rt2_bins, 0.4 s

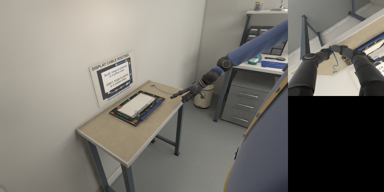R 611 -491 864, 56 22 -80, 27 86 42, 46, tips 0 -20 181, 15 -5 169, -15 102 174. Base. Camera 164 329 1468, 61 -59 -52, -72 -70 -5

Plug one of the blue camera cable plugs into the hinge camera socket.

0 147 142 143 133 114 183 203 128 128 128 128 128 128 128 128 128 128 128 128
